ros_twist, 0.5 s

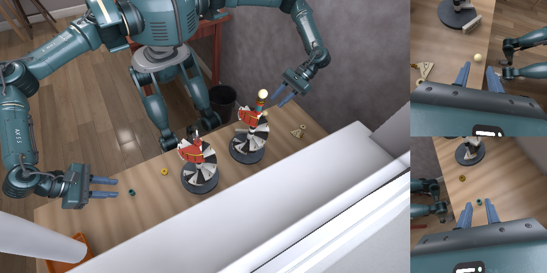R 498 -426 86, 21 68 -70, 95 -30 -1, 29. L 480 248 67, -4 -70 -71, -100 6 0, 37. Base. Camera 833 -307 677, -49 29 -82, 53 85 -1

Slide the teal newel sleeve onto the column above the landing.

right_twist: {linear: {x: -0.005, y: -0.025, z: -0.022}, angular: {x: 0.00, y: 0.00, z: 0.08}}
right_gripper: {position: 0.029}
left_twist: {linear: {x: 0.000, y: 0.000, z: 0.000}, angular: {x: 0.00, y: 0.00, z: 0.00}}
left_gripper: {position: 0.037}
cmd_vel: {linear: {x: 0.000, y: 0.000}, angular: {z: 0.000}}
